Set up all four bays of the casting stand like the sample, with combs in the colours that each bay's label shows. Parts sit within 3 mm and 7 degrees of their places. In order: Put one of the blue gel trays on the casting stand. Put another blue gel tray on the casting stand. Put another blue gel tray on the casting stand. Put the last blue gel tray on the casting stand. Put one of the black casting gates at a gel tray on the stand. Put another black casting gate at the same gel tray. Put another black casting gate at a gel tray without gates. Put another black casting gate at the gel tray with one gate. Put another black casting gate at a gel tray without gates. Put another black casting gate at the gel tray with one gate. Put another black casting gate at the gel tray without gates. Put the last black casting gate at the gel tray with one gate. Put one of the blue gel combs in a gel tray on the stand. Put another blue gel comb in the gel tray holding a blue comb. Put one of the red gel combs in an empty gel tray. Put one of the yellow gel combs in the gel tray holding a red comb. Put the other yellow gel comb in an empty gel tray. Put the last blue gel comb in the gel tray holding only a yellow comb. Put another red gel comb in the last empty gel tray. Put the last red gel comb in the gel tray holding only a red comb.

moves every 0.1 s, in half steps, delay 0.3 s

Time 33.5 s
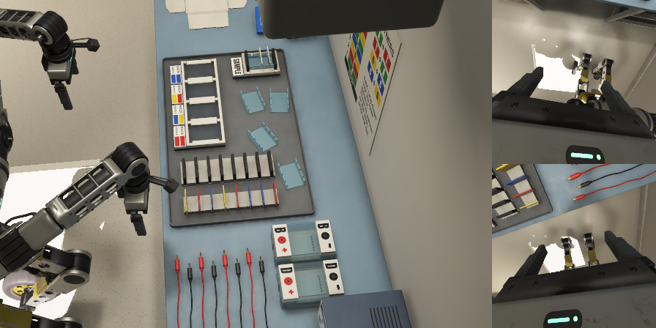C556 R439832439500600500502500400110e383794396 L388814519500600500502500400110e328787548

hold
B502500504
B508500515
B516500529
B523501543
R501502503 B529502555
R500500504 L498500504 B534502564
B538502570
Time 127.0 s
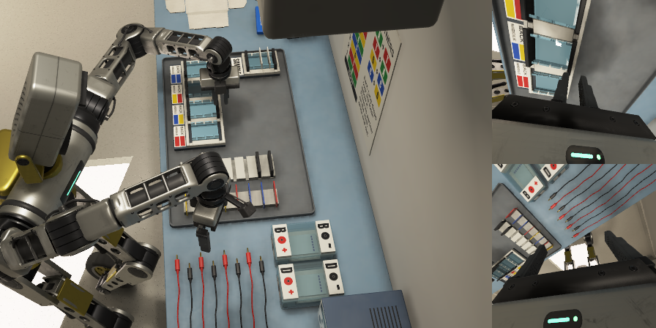C556 R483810417500600500472500404110e417772393 L484866549500600501600500510020e422825582

L555502409e571424435
L555506409e573442427
L554512411
L549522415
L546532422
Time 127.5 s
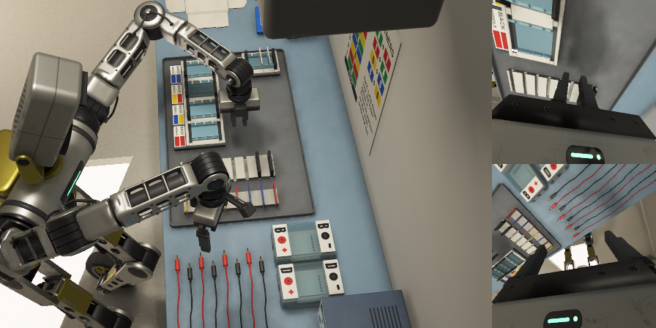C556 R483810417500600500472500404110e417772393 L499865526500600501599500511020e441799567

L536540442
L523542462
L512536481
L504524493
L500512500
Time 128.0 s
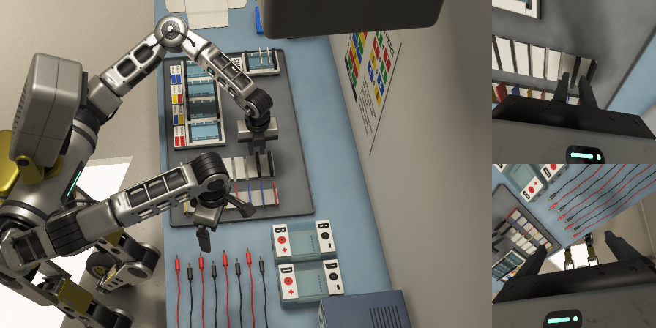C556 R483810417500600500472500404110e417772393 L509873508500600500599500511020e455797550

hold
hold
hold
L502514501
L502528501
L500534500
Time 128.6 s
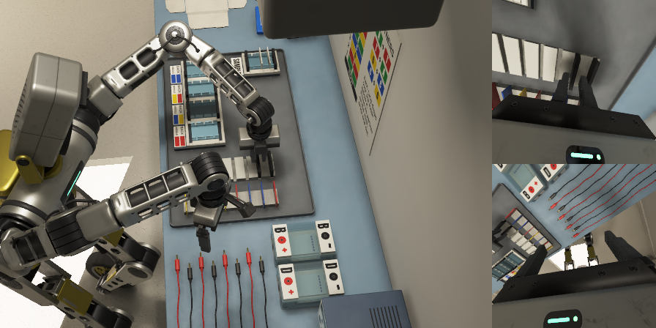C556 R483810417500600500472500404110e417772393 L510877508500600500599500511020e456798549

L501530498
L500518500
L500506500
hold
hold
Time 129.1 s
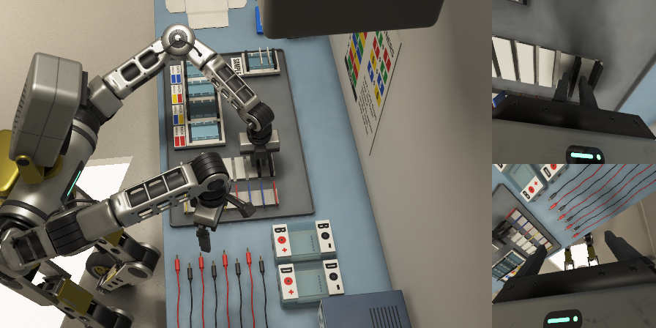C556 R483810417500600500472500404110e417772393 L510884508500600500599500511020e457800548

L500500500500500500486
hold
hold
hold
L500498500
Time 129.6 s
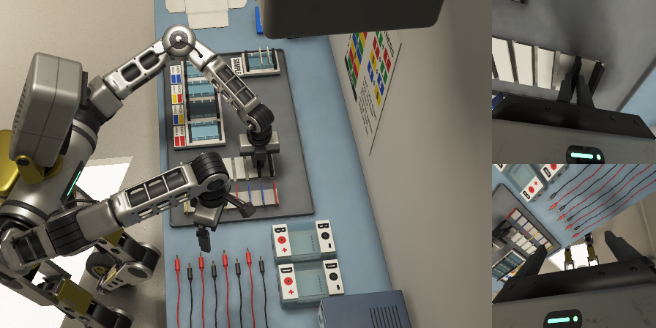C556 R483810417500600500472500404110e417772393 L510884508500600500599500511007e457800548

L500486500
L499468502
L488444505e481484520
L473426513e468478533
L447434529e450482555
L421454545
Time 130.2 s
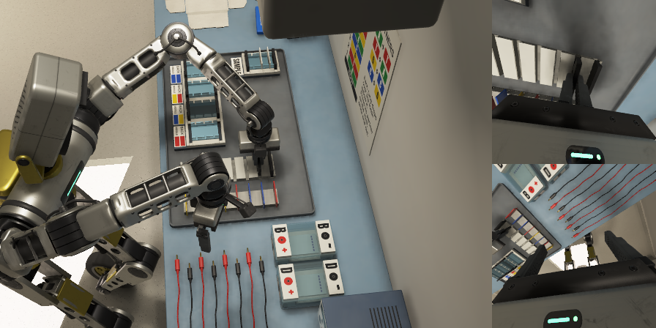C556 R483810417500600500472500404110e417772393 L509877508500600500599500510007e455798550

L406478553
L401494555
L401502555
L401504553
L405506551
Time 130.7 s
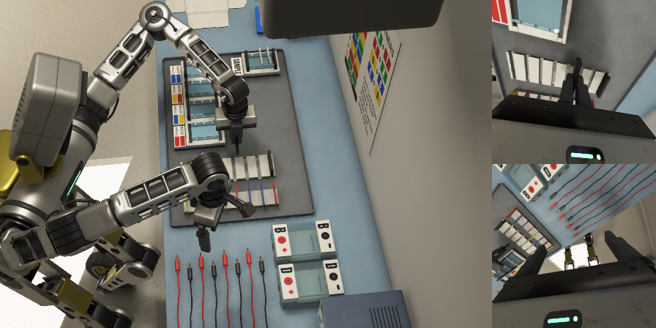C556 R483810417500600500472500404110e417772393 L488866519501600500599499511007e437800570

L411510547e434668534
L423516542e437642513
L434518538e441594502
L456518525e455552500
L478518513e473518500
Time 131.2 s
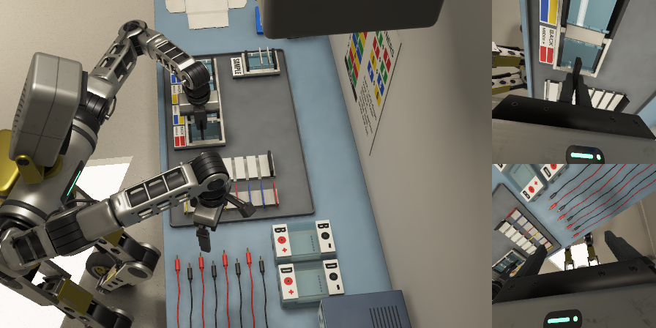C556 R483810417500600500472500404110e417772393 L464868532501600499599499510007e417836583

L493512505
hold
hold
L499512502
L496522503e487498503
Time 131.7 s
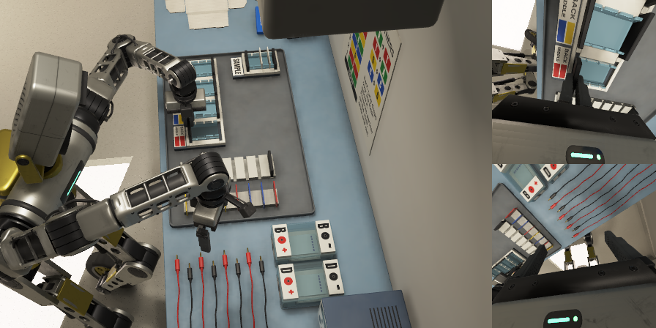C556 R483810417500600500472500404110e417771393 L458872535501600500599499510007e410843583

L499528502e487494504
L502528501
L503526499
L500522500
L500516500
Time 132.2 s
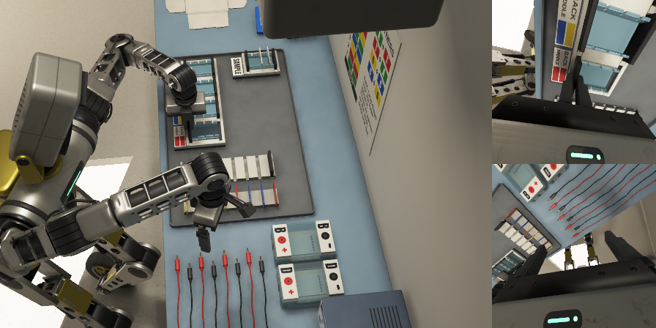C556 R483810417500600500472500404110e417772393 L458877536500600500599500510007e408843583

L500512500
hold
hold
hold
L500500500500500500513
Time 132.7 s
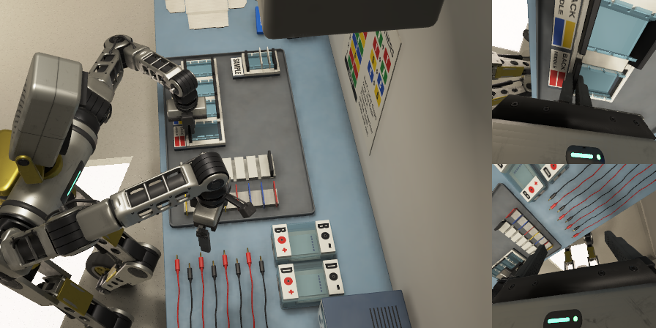C556 R483810417500600500472500404110e417772393 L458881536500600500599500511007e407844583

hold
hold
hold
L500492500
L500478500
L506452496
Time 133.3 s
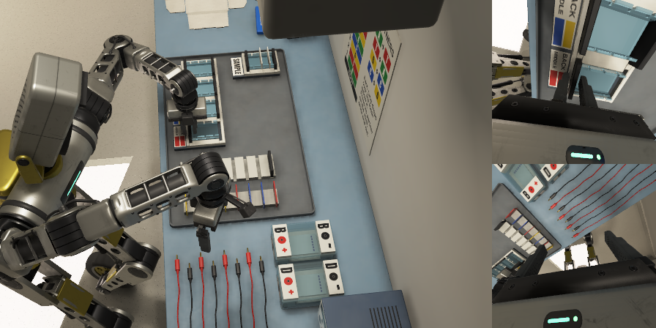C556 R483810417500600500472500404110e417772393 L458881536500600500599500511020e407844583

L517426493
L540422482
L570440468
L590466458
L599486454
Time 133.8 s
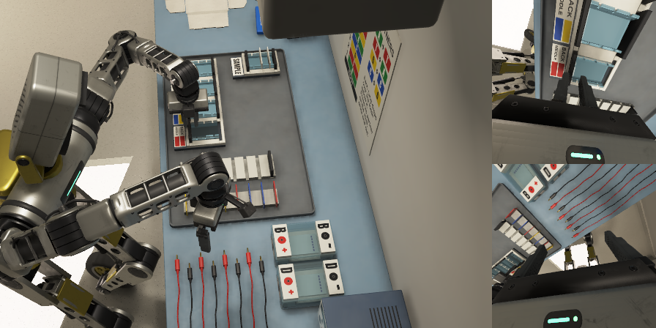C556 R483810417500600500472500404110e417772393 L463867534500600500599500511020e415835583

L604496454e582394443
L605500452e581418433
L605506452e581440424
L605510452e576458420
L602520453e573470413
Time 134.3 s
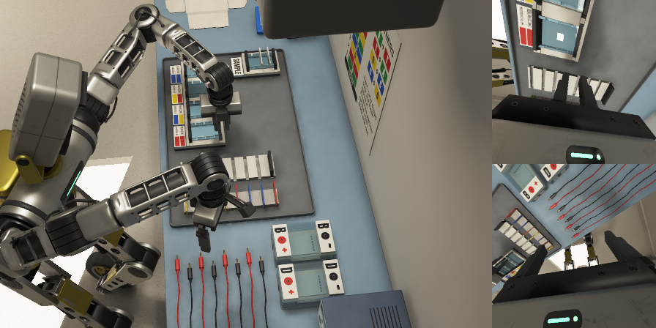C556 R483810417500600500472500404110e417772393 L489862522499600500599501511020e437805572

L596532456e569484412
L580544466
L556556479
L530554488
L513540496
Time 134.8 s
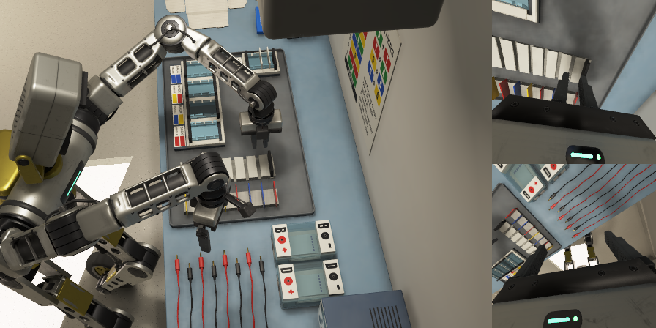C556 R483810417500600500472500404110e417772393 L514868510500600500599500511020e456798549

L504522500500500500500
hold
hold
L499502502
hold
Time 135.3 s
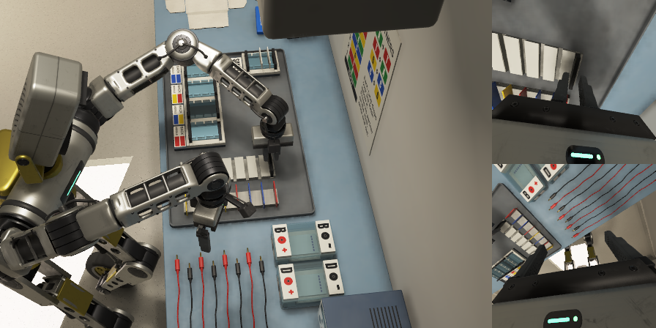C556 R483810417500600500472500404110e417772393 L519877509500600500599500511020e460802545

hold
L500514500
L500530500
L500534500
L500528500
L500518500
hold
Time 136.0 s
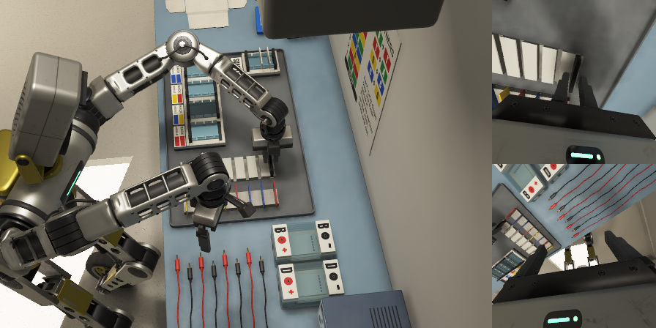C556 R483810417500600500472500404110e417772393 L519881509500600500599500511020e461803545

hold
L500500500500500500486
hold
hold
hold
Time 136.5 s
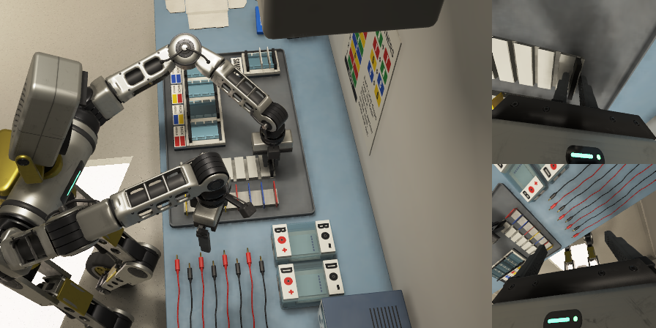C556 R483810417500600500472500404110e417772393 L519884509500600500599500511020e461804544

L500498500
L500484500
L497466501
L489442508
L474426521
L450434542e451478562
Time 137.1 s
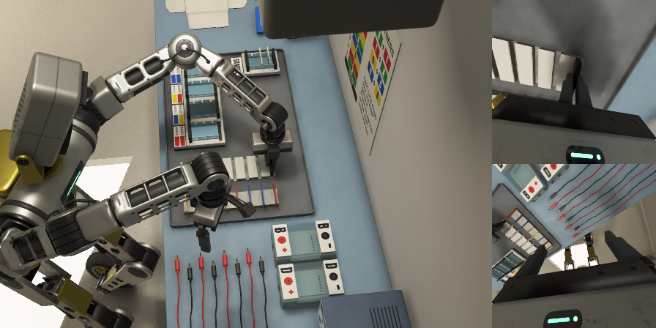C556 R483810417500600500472500404110e417772393 L519882509500600500599500511007e460803545

L427456560e435494584
L416480570e427512591
L411494570e421530590
L411506570e419552585
L415510567e419574576
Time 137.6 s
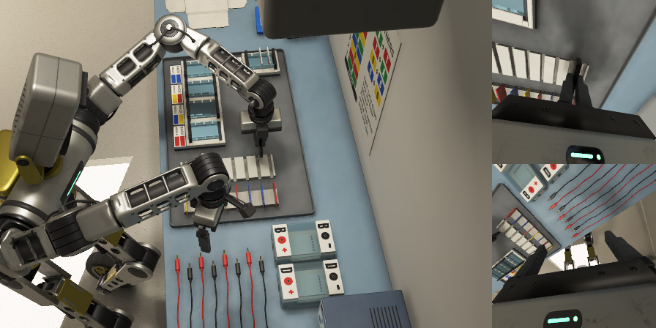C556 R483810417500600500472500404110e417772393 L506867519500600500599500511007e446799562

L428514558
L444518545
L463520529
L481520515
hold
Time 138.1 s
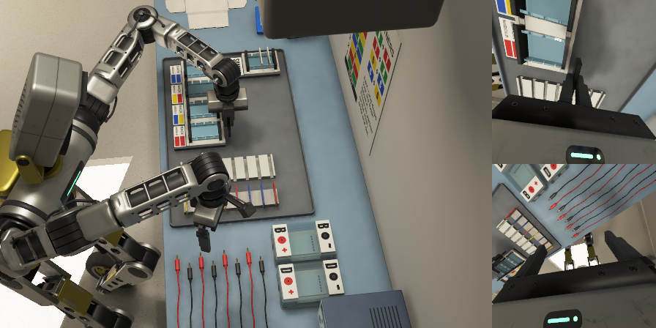C556 R483810417500600500472500404110e417772393 L485869535501600499599500511007e426818580

hold
L500500500
hold
L500502500
L500510500
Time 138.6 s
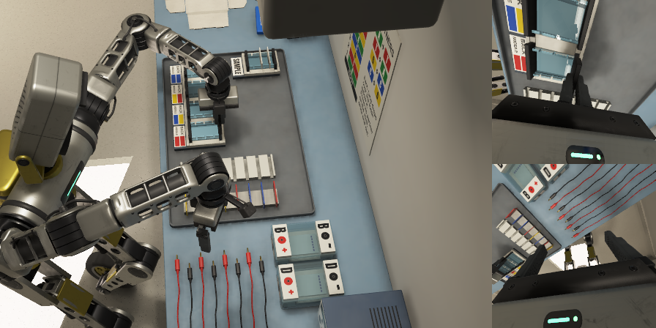C556 R483810417500600500472500404110e417772393 L481872538500600500599500511007e424822581

L499520502
L499528502
L497530501
L498526499
L500522500
L500518500
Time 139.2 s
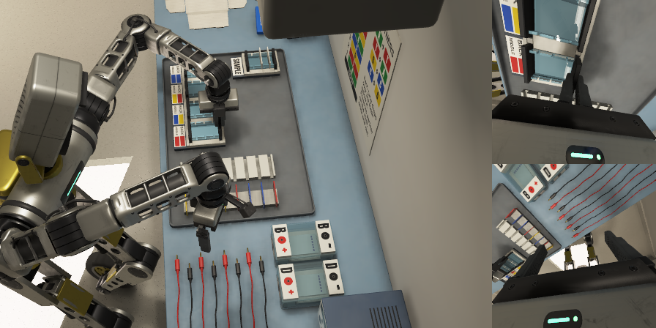C556 R483810417500600500472500404110e417772393 L481876538500600500599500511007e423824582

L500512500
hold
hold
L500500500
hold
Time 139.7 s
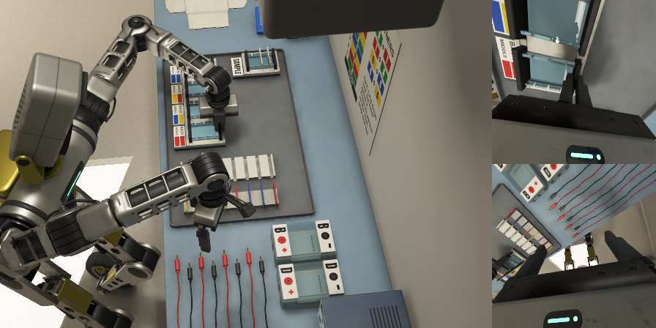C556 R483810417500600500472500404110e417772393 L481881538500600500599500511007e423824582

L500500500500498500513
hold
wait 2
L500498500
L500488500
L499474497
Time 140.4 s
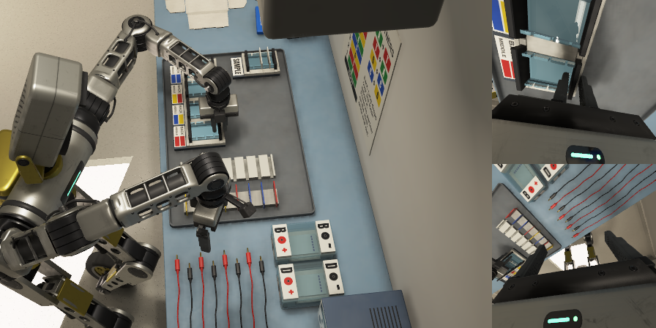C556 R483810417500600500472500404110e417772393 L481881538500600500599500512020e423824582

L498452486
L499436470
L497446443
L494466414500500500494
L491484402e553422457
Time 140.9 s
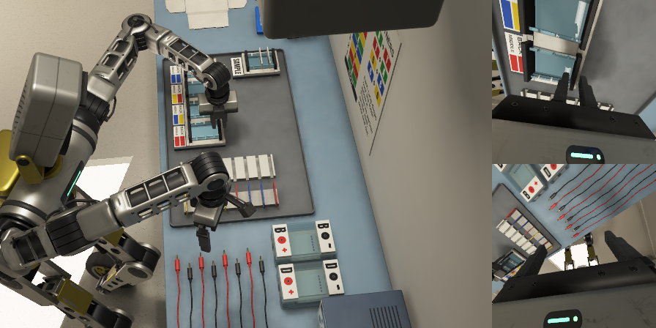C556 R483810417500600500472500404110e417772393 L481870534500600500599500512020e425820581

L493494398e558432446
L494502396
L494502396
L492504395
L493508398
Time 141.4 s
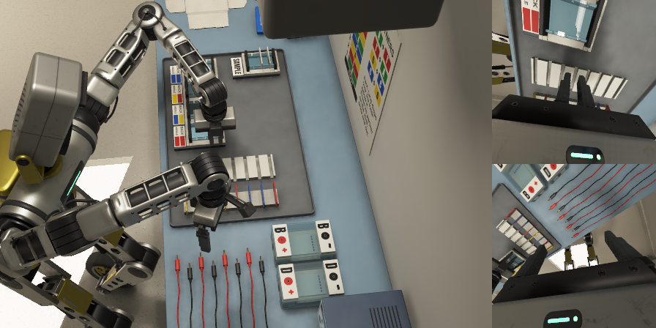C556 R483810417500600500472500404110e417772393 L479867510500600501599500512014e439800568

L495514403e551476421
L496520411
L496528428
L497532449
L499528475
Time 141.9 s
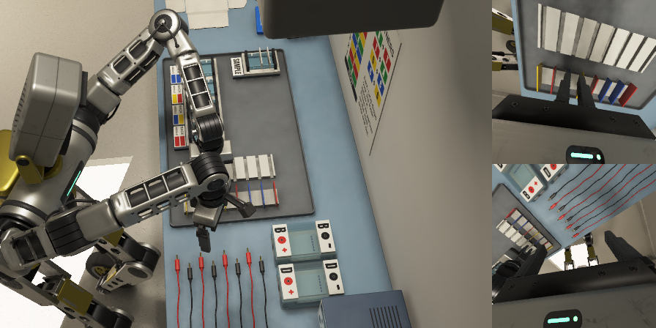C556 R483810417500600500472500404110e417772393 L477870484500600501599500511014e453790547

L501520489
L501510498
hold
hold
L499514502500502500500
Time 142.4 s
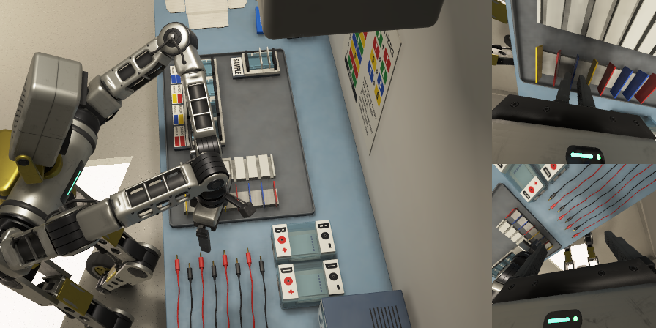C556 R483810417500600500472500404110e417772393 L477876477500600500599500512014e458790539

L499526502
L499530502500502500500
L499526502
L499516502
L500508500
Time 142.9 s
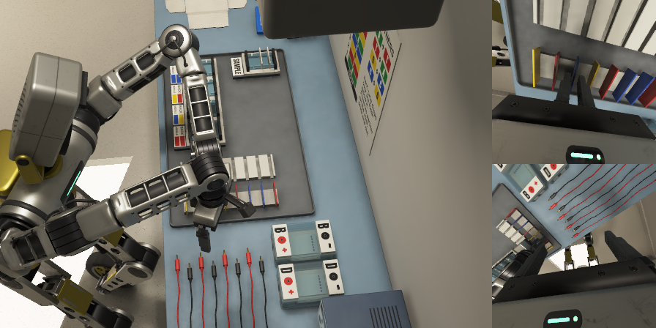C556 R483810417500600500472500404110e417772393 L477880477500600500599500510014e459792538

hold
hold
L500500500500500500486
hold
hold
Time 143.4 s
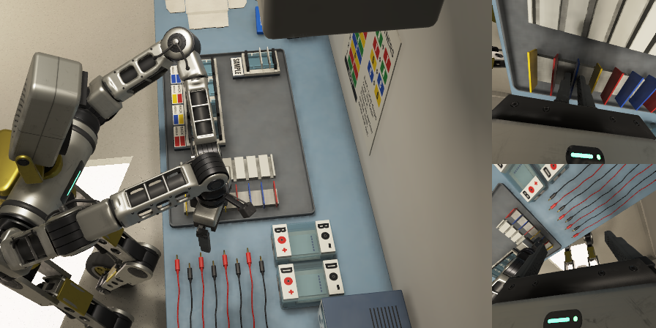C556 R483810417500600500472500404110e417772393 L477883477500600500599500510014e459793538

hold
L500496500
L500484500
L499468502
L499444515e478486529
L498430535e466486550
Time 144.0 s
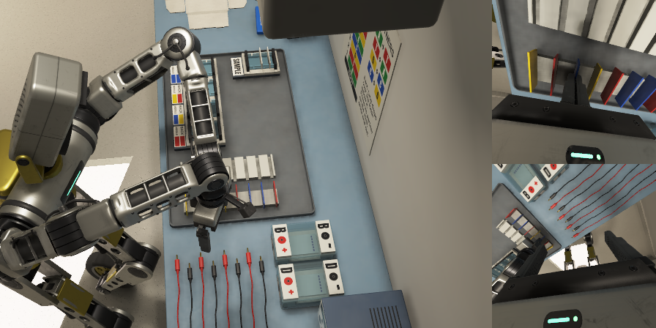C556 R483810417500600500472500404110e417772393 L477882477500600500599500510002e459792538

L496448570e456498574
L495476598e446518594
L494494614e440540602
L493500615
L493500615
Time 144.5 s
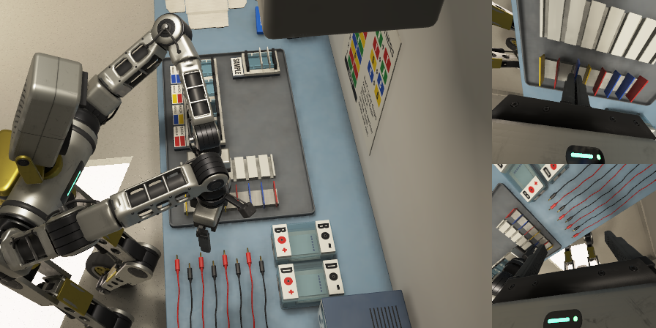C556 R483810417500600500472500404110e417772393 L476869488500600500599500510002e449791554

L493502615503498499500
L493502615
L494502614
L496502614
L495502616e441626515
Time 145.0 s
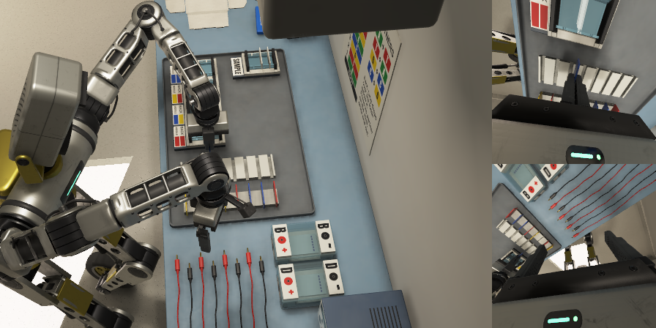C556 R483810417500600500472500404110e417772393 L474868518500600499599500511002e429812578

L493502617e444594505
L493502617e449554503
L494500618e453524505
L494500618e456502507
L494500618e463496506
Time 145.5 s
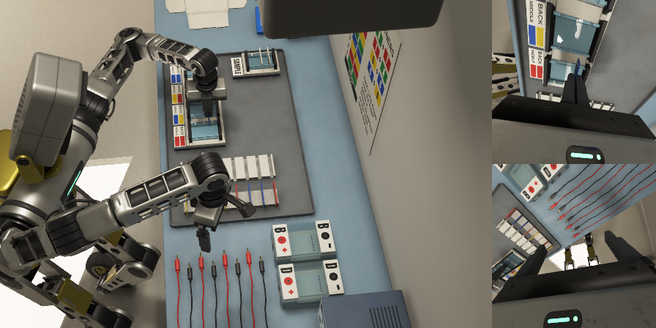C556 R483810417500600500472500404110e417772393 L472869549501600499599499511002e412841583

L494498618e476498504
L493500615
L494500609
L497502595
L497506577
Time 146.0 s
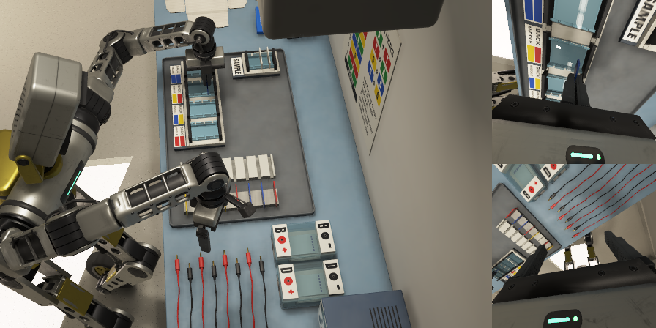C556 R483810417500600500472500404110e417772393 L470869579500600499599500511002e404842584

L498508553
L500508531
L502504514
hold
hold
